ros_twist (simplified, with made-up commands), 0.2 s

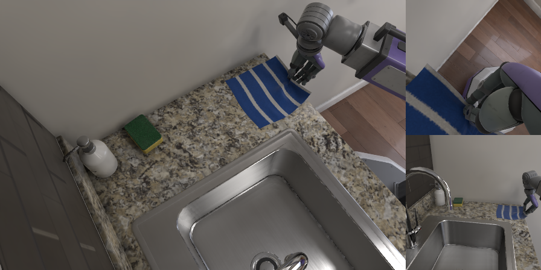R 538 -123 929, 32 32 -89, -63 -63 -45, 0, tips 17 48 121, 21 61 122, 3 51 124, -13 51 120, -28 53 107. Camera 634 484 1709, 13 -42 -90, -97 -23 -4

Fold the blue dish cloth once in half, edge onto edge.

twist: {linear: {x: 0.036, y: 0.040, z: 0.068}, angular: {x: 0.03, y: -0.03, z: -0.04}}
gripper: {position: 0.000}
thumb: {thumb_x: 0.000, thumb_y: 0.000, thumb_z: 0.000}
index: {index_x: 0.000, index_y: 0.000, index_z: 0.000}
middle: {middle_x: 0.000, middle_y: 0.000, middle_z: 0.000}
ring: {ring_x: 0.000, ring_y: 0.000, ring_z: 0.000}
little: {little_x: 0.000, little_y: 0.000, little_z: 0.000}
